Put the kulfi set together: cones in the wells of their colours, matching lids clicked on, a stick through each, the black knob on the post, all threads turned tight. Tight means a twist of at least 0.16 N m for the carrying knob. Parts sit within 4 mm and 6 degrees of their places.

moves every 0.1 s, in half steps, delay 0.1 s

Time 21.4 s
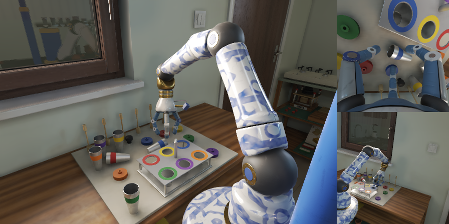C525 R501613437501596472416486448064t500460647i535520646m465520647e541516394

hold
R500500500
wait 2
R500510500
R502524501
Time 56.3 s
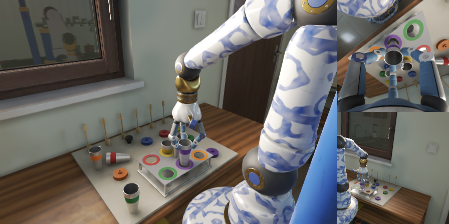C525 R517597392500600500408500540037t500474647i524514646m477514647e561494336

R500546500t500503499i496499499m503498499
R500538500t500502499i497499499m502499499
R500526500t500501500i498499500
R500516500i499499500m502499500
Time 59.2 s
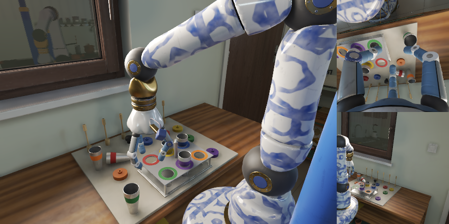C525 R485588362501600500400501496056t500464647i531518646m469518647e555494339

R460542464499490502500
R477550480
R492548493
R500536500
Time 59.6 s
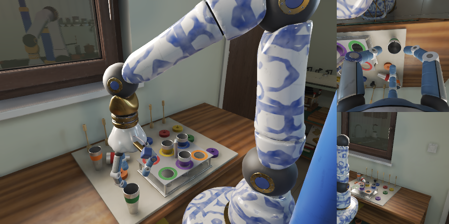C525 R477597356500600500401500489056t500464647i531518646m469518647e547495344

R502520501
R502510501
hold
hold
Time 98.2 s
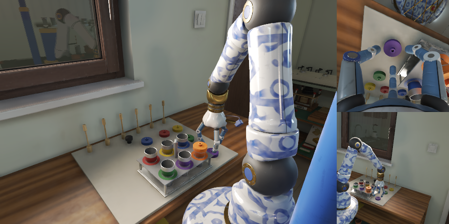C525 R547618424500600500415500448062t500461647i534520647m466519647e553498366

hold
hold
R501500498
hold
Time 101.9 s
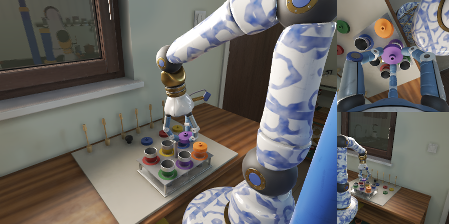C525 R514590392521598504469511406043t500468645i526515645m477514645e556494341

R492536493
R498524499
R500512500i468476479m529481482
hold
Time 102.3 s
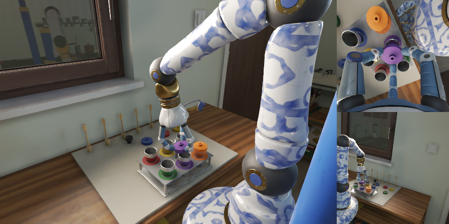C525 R512597391521598504469510405043t500468645i526515645m477514645e554495344

R500500500
hold
hold
R504508502
R506516501501500498500
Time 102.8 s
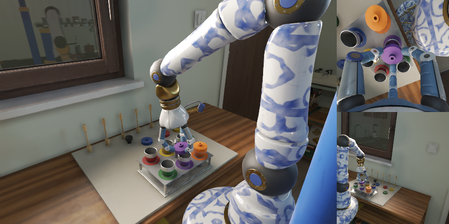C525 R512597391521598504469510405043t500468646i526514646m477514645e554495344

R508520502
R506518501
R511512501
R514506503
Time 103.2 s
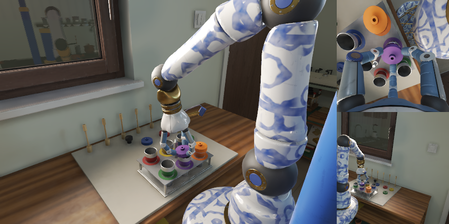C525 R514601391521598504469511405043t500468646i526514646m477514645e553495345

R512504502499500502500m528481483
R506506501497500505500
R504506500496500516500
R503504499495500525500
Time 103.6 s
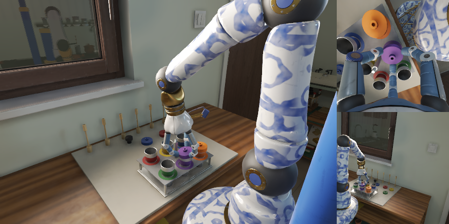C525 R516602392518598503469508405043t500468646i526514646m477514645e555495343

R501504498495500525500
R499502502496500520500
R499502502
R500500500500500504500
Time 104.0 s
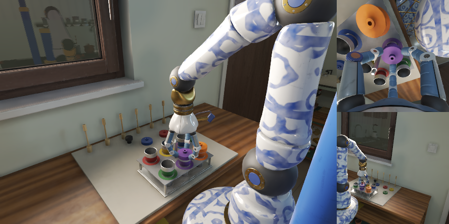C525 R516603392502600500468500405043t500468646i526514646m477514645e558494340

hold
hold
R500504500i468476478m527481484
R500510500
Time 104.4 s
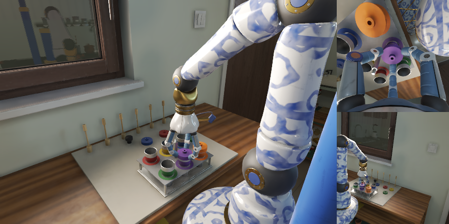C525 R516603392501600500468500405043t500468646i526514645m477514645e558494340

R500512500
R500512500
R500516500
R500518500
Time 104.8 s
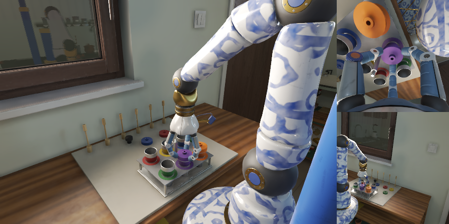C525 R516605391501600500468500405043t500468645i526514645m476513645e557494341

hold
Rt500522492i473485487m525486487
R499506502t500508498i490495497m509495497
R500500500t500499500i500500501m500500501
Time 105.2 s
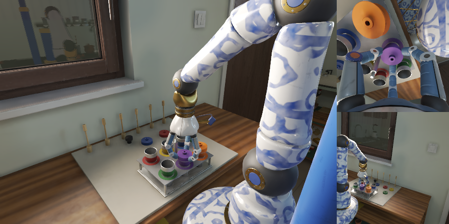C525 R516605392501600500468500405044t500467645i526515645m476514645e557494341

R500500500i501500500m499500500
Rt500498500i501500500m499500500
Rt500498500i501500500m498501500
Rt500496500i503501500m497502500
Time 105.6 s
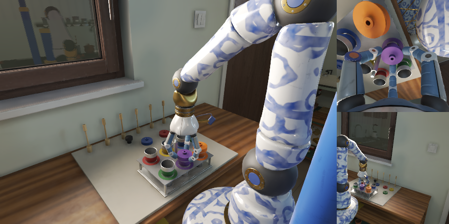C525 R516605392501600500468500405049t500464646i528516646m474515645e557494341

Rm497502500
Rt500499500m498501500
Ri503502500m496502500
Rm495503501
R500496500t500500501i502502501
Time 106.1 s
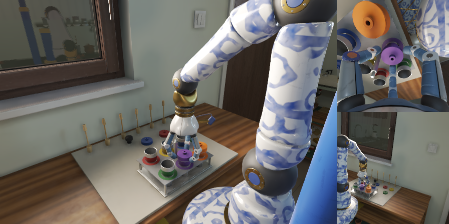C525 R516605392501600500468500405056t500462646i532517646m470517646e557494341

R500486500t500499501
R501470503
R501446514m499501500
R499430531i500501500
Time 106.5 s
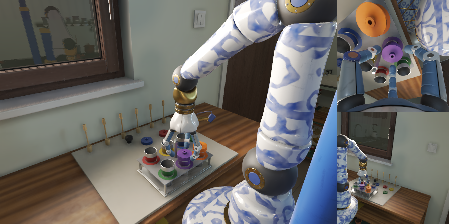C525 R516600392501600500468500405060t500461647i533519647m467519646e560494338

R498438561500502500500
R498458586500506500500
R499478589500518500500
R499492580500530500500
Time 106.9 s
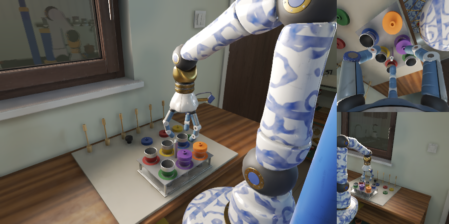C525 R516589406501600499465500406061t500461647i533520647m466519646e556495345

R497502583500538500500
R497510592502540501500
R498516602502536501500
R497518608502534501500
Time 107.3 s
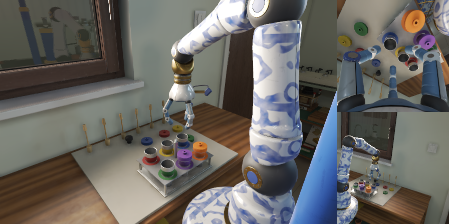C525 R515590425500600499441499420061t500461647i533520647m466519646e549497360

R497524613503534499500
R498526611503534499500
R499528605502536501500
R498528599504536502500
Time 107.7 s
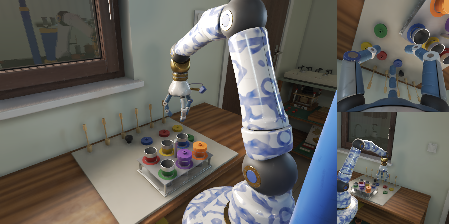C525 R515595449501600498422500437061t500461647i533520647m466519646e541506380

R498532595504532502500
R499538589502524501500
R498556574502514501500
R497570555
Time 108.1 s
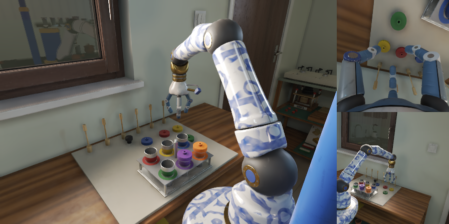C525 R515602468500600499411499455061t500461647i533520647m466519646e537518395

R499570531
R500562512
R500542500
R498524499
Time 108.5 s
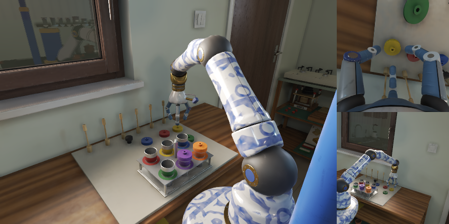C525 R515617474500600499410499456061t500461647i533520647m466520646e536525401

R498512499
hold
hold
R500500500
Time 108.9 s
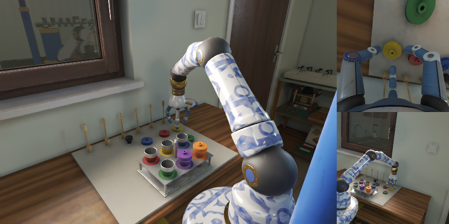C525 R515619474500600500410500455061t500461647i533520647m466520646e536525401

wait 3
R500506500
R502514501t500503500i497498500m502499500
R502522501t500508500i496497500m507496500
R503526499t500505500i495497500m509495500
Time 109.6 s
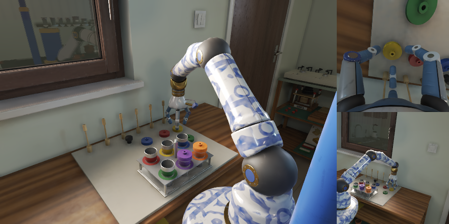C525 R515621474500600500410500455059t500463647i532519647m467519646e536526402

R501520498t500505500i495497500m504498500
R500512500t500504500i495497500m504498500
R500506500t500505499i494496498m506497498
Rt500516494i480488491m520488491
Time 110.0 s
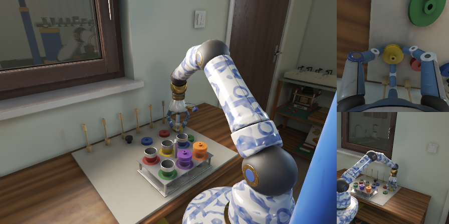C525 R515625474500600500410500455047t500469647i528516647m473516647e535527403

Rt500525489i469482482m532481482
Rt500526488i468482481m532481481
R500500500t500524489i470483483m530482482
R500490500m530483483
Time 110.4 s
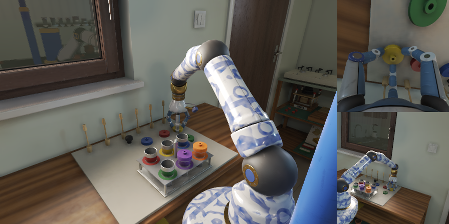C525 R515625474500600500411500455043t500471646i526515646m475515646e535527403

R499472497i471483484
R496448482
R492430466
R485426441499504497500
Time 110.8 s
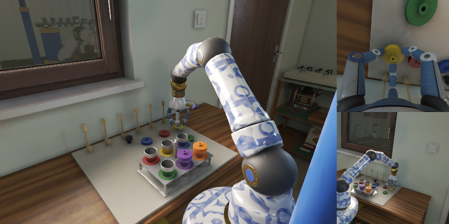C525 R514617472500600500410500456043t500471646i526515646m475515646e536521398

R480432420496508495500
R476446407491512491500
R475456404490516490500
R473466400490516490500
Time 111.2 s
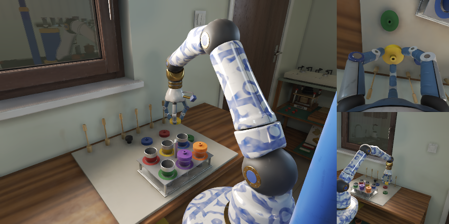C525 R510604454504600497408502462043t500471646i526515646m475515646e536510384

R473470396490516490500
R472472393490516490500
R473474396490516490500
R475476401489514491500
